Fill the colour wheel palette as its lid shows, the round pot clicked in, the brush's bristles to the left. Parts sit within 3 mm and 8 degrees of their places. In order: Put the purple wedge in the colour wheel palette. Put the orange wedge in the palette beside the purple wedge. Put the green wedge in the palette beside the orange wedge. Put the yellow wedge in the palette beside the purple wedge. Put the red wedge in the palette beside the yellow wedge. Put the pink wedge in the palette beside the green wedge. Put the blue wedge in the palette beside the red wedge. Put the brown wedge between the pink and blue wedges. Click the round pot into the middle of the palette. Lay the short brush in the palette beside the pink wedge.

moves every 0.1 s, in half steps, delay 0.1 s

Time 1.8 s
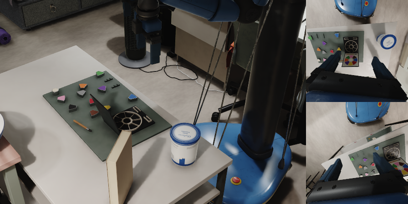C537 R481686617500600500542500409094e550647653 L496677542500600500543500410094e571642553

hold
B500500504
B501499514
B502497527
B504496539
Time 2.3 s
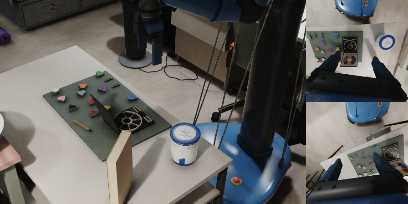C537 R481686614500600500545500411094e549647652 L498677539500600500545500411094e572642553

B505496550
B506495560
B506494567
B506494571
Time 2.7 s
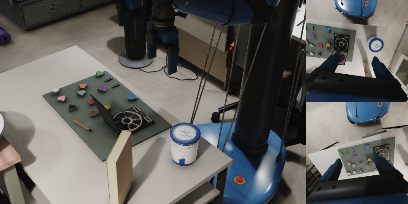C537 R479686596500600500559500419094e542647645 L508677525500600500559500419094e579642551

B506494573
B506494573
B506494570
B506494564
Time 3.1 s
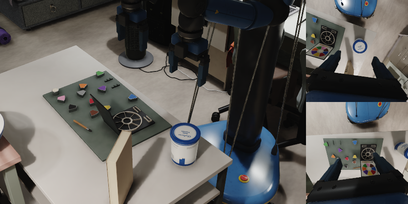C537 R483686571500600500576500435094e532647634 L527677509500600500576500435094e590642550

B505495556
B504496547
B503497536
B502498523
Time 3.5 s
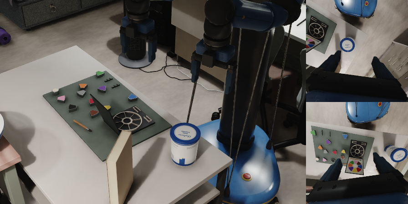C537 R489686554500600500585500448094e527647623 L543677499500600500585500448094e599642551

hold
hold
hold
hold
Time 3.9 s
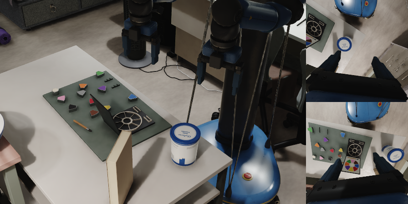C537 R490686552500600500587500450094e526647620 L546677498500600500587500450094e601642551

hold
hold
R500502500 L500502500
R500510500e500512500 L500510500e500512500
R500524500e500526500 L500524500e500526500
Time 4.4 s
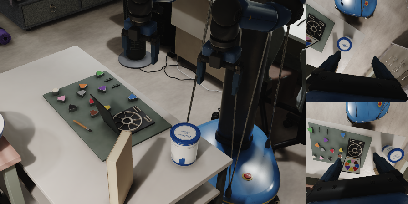C537 R490687552500600500587500450094e526647621 L546677498500600500587500450094e601642551

R500536500e500536500 L500536500e500538500
R500546500e502540502 L500546500e502542502
R500552500e502542502 L500552500e504542503
R500546500e500540502 L500546500e502542502
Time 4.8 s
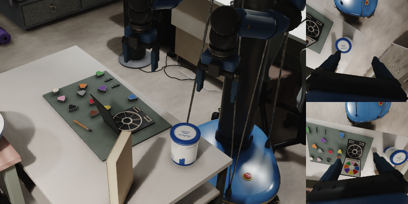C537 R490695552500600500587500450094e526654621 L546685498500600500587500450094e601649551

R500538500e500540500 L502538500e500540500
R500536500e500540500 L502536500e500540500
R500538500e500540500 L500538502e500540500
R500538500e500540500 L500538502e500540500
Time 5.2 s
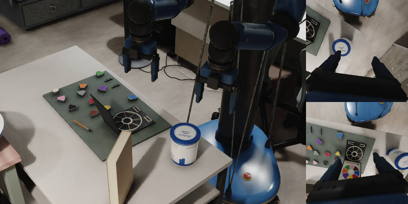C537 R490704552500600500587500450094e526663621 L546695498500600500587500450094e601658552

R500540500e500540500 L500540500e500540500
R500540500e500540500 L500540500e500540500
R502538500e500540500 L500538500e500540500
R502536500e500540500 L500538500e500540500
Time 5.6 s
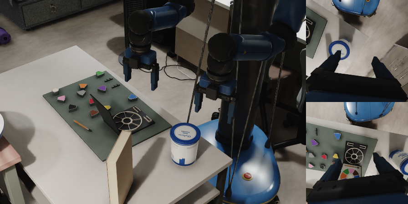C537 R490713552500600500587500450094e526672621 L546704498500600500587500450094e601667552

R500534502e500540500 L500534500e500540500
R500526500e498540498 L500526500e498538498
R500514500e498524498 L500514500e498524498
hold
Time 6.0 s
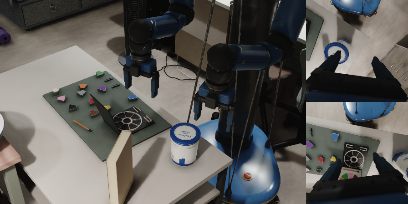C537 R490721552500600500587500450094e526681621 L546712498500600500587500450094e601676551

hold
hold
hold
R498502502500500500460 L500500500
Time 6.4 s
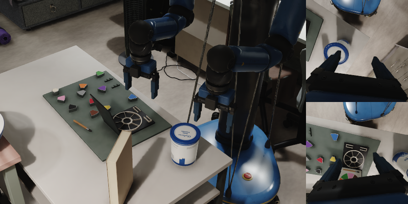C537 R490721552500600500587500450094e526682620 L546712498500600500587500450094e601677551

R484506514500498500460
R467512530500494500460
R449518545500476500460
R437522558500454500470
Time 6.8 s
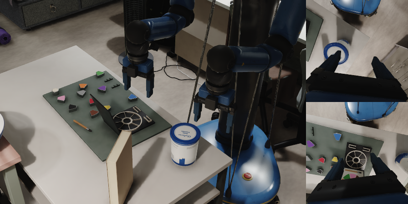C537 R486723555500600500588500452071e527682622 L546712498500600500587500450094e601677551

R433524561500432500500
R433524559500416500500
R435522557500410502500
R436522555500410502500
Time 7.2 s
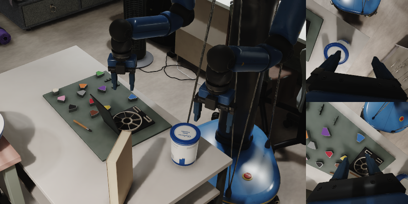C537 R472728568501600500600499498043e527682624 L546712498500600500587500450094e601677551

R437522558502410502500
R435522559500408502500
R442524566500412502500
R455524574502420502500
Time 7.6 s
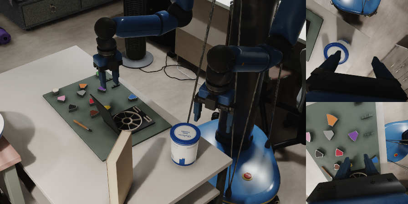C537 R458733580501600499578500563041e525682623 L546712498500600500587500450094e601677551

R473530559502440502500
R490540531500466502500
R496534512500484500500
R500516502502494500500
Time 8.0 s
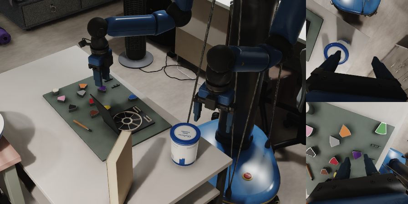C537 R451740592500600499543500590041e525682624 L546712499500600500587500450094e601677551

hold
hold
R500500500
R500510500
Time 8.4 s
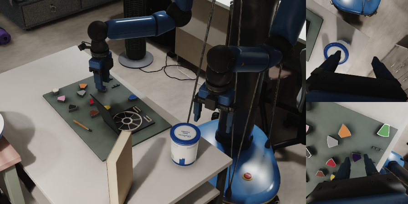C537 R451742593500600500540500591041e525682624 L545712498500600500587500450094e601677551

R498520500
R498522500
R500516500500500502482
R500508500
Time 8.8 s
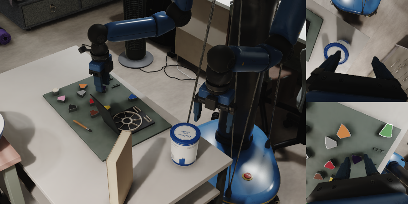C537 R451746593500600500541500591041e524682624 L546712498500600500587500450094e601677551

hold
hold
hold
hold
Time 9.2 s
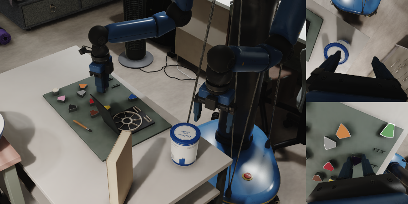C537 R451747593499600500541500591029e525682624 L546712498500600500587500450094e601677551

R500496500
R500476500
R503456494500504500500
R515448464500522498500
R526450431500544498500
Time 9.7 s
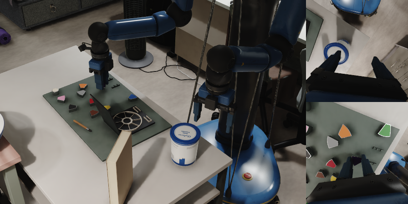C537 R451742592499600500542500591029e525682624 L545712498500600500587500450094e601677551

R531470411500564500500
R534490402498576500500
R537500398498582500500
R537500396498586500500
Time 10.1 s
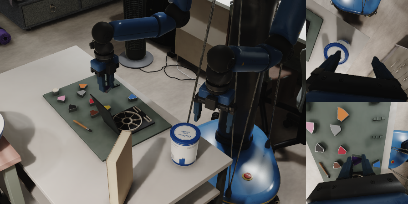C537 R458735574499600500577500564029e522682621 L546712498500600500587500450094e601677551

R539504396498584498500
R537508396498582498500
R530520417498566500500
R517532450500540500500
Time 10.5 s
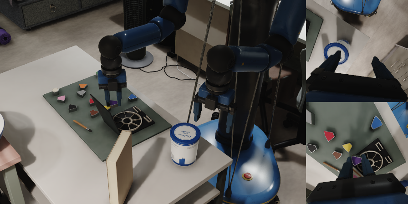C537 R466736551500600500600500505029e518680612 L546712498500600500587500450094e601677551

R507528479498518500500
R503512494498506500500
hold
hold
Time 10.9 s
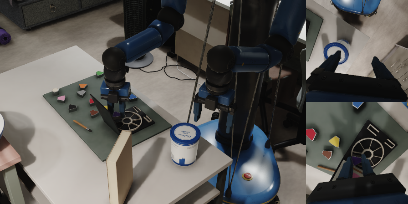C537 R469741544500600500599500486029e516679609 L545712498500600500587500450094e601677551

R500502500
R500508500
R500512500
R500514502
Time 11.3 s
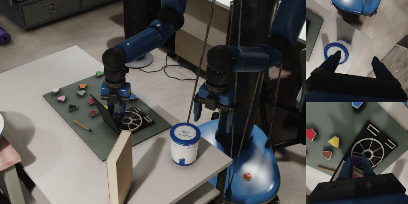C537 R469742544500600500599500486029e516679609 L546712498500600500587500450094e601677551

R500514502
R500512500
R500508500
R500504500
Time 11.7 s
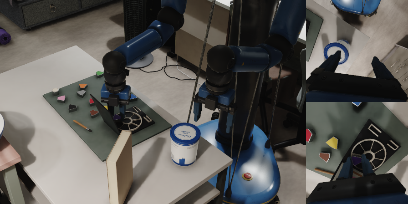C537 R469745544500600500599500486029e516679608 L546712498500600500587500450094e601677551

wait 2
R500502500500500500510
R500502500500500500504
R500490500
R500470502
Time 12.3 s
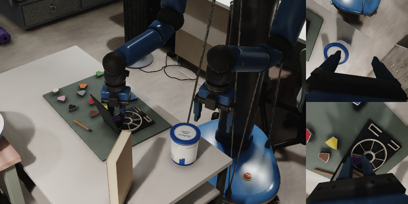C537 R469745544500600500599500486029e516679608 L546712498500600500587500450094e601677551

R488456516500512500500
R469454546500530500500
R451464574500550500500
R439482590500568500500
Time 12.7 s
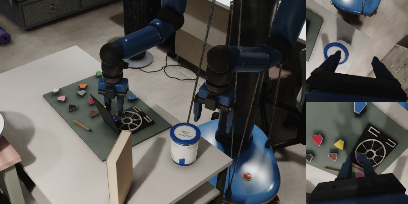C537 R465737549500600500597500475033e516680611 L546712498500600500587500450094e601677551

R434496598500578500500
R433502600502582500500
R432500597502584500500
R432500597502584500500
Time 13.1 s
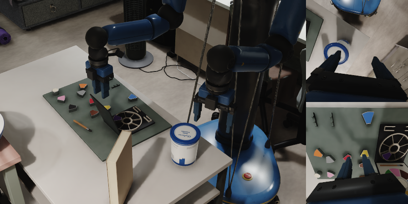C537 R451735570500600500568500427033e516681616 L545712498500600500587500450094e601677551

R434504596500578500500
R439512590500570500500
R452524570502554500500
R472534538502532502500
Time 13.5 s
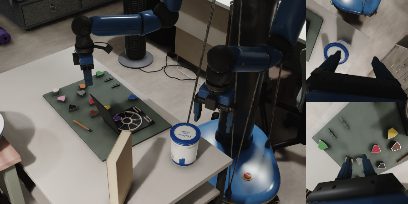C537 R437736591501600499516499401033e511680619 L546712498500600500587500450094e601677551

R488530514502514502500
R497516504
hold
hold
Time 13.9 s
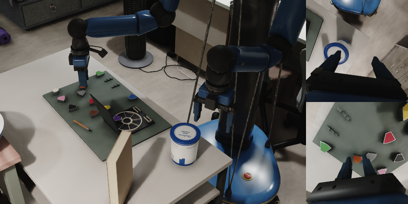C537 R433742596500600500500500400033e509680620 L545712498500600500587500450094e601677551

hold
R500506500
R502514500
R502518500
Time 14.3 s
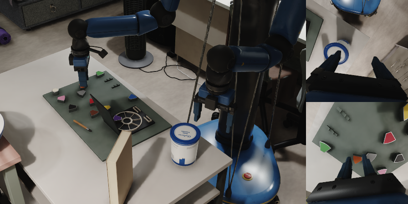C537 R433743596500600500501500400033e509680620 L546712498500600500587500450094e601677551

R502518500
R500512500
R500508500500500500491
R500504500
